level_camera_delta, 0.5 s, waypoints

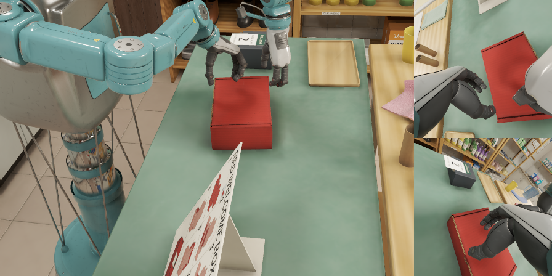R -8 706 1155, -9 99 -5, 88 11 46, 57, tips 15 10 125, 21 83 126, 4 80 125. L 115 700 1154, -19 89 42, -32 -46 83, 46, tips 15 -17 124, 21 -77 125, 4 -79 125. Base. Camera 1690, -5 62 78, 100 7 0

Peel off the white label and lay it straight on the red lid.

R518494469500474495471t500518498i500481498m500486498 L473520557471476467489t500495500i500505500m500504500 B500500500
